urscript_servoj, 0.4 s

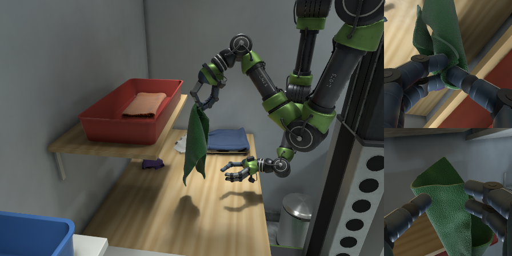R joints -72 -9 54 -86 -84 41, 375 -9 146, 91 40 -14, -39 92 3, 35, tips 0 -26 145, 12 25 146, -12 25 147. L joints -35 5 131 -43 -96 -136, 482 63 481, 29 0 -96, 85 46 26, 0, tips 0 7 141, 12 -8 144, -12 -8 143. Torso joints 840. Base. Camera 392 937 806, 13 -89 -43, -99 -14 0
servoj([-1.2487, -0.1513, 0.9470, -1.5010, -1.4633, 0.7081]) # right
rq_move(185) # right
set_thumb([0.000, -0.026, 0.145]) # right
set_index([0.012, 0.025, 0.146]) # right
set_middle([-0.012, 0.025, 0.147]) # right
servoj([-0.6047, 0.0958, 2.2948, -0.7536, -1.6669, -2.3723]) # left
rq_move(255) # left
set_thumb([0.000, 0.007, 0.141]) # left
set_index([0.012, -0.008, 0.144]) # left
set_middle([-0.012, -0.008, 0.143]) # left
set_torso([0.840])
set_base([0.000, 0.000, 0.0000])

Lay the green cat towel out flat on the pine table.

servoj([-1.2727, -0.1314, 0.9761, -1.4219, -1.5206, 0.6562]) # right
rq_move(184) # right
set_middle([-0.012, 0.026, 0.147]) # right
servoj([-0.6069, 0.0965, 2.2914, -0.7813, -1.6895, -2.2948]) # left
set_thumb([0.000, -0.013, 0.129]) # left
set_index([0.012, 0.012, 0.134]) # left
set_middle([-0.012, 0.008, 0.135]) # left
